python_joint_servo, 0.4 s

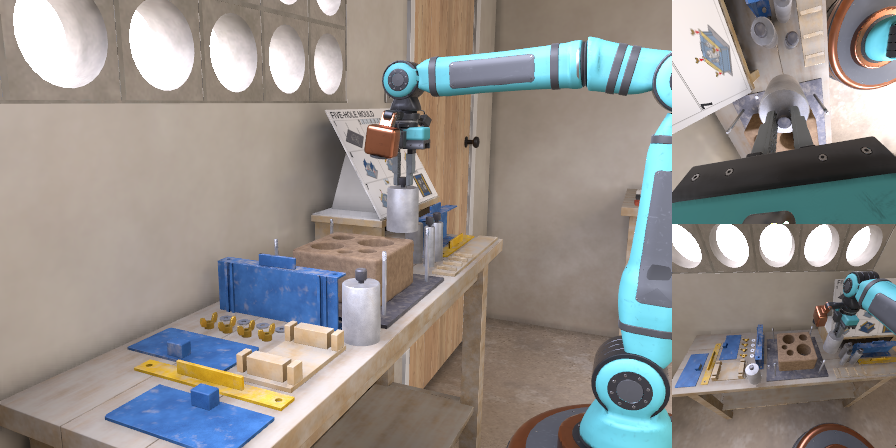R joints 9 -9 103 0 86 -88, 555 -79 215, 0 0 -100, -98 19 0, 20. Camera 304 1252 385, 29 -94 -20, -96 -30 -1
arm.servo_j([0.160, -0.164, 1.790, 0.001, 1.509, -1.543])
arm.gripper.move(0.020)

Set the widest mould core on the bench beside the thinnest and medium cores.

arm.servo_j([0.232, -0.139, 1.913, 0.000, 1.364, -1.614])
arm.gripper.move(0.000)
